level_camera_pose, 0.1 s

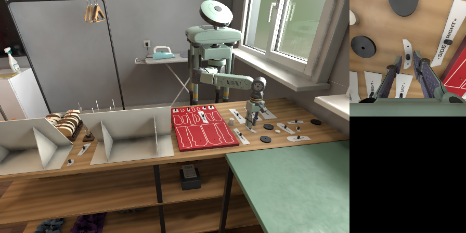R 438 625 997, -1 100 0, -95 -1 -32, 28. Base. Camera 666, -2 49 87, 100 4 0
R609656499499600500405499468028 B500500500

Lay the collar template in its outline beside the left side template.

R609657499
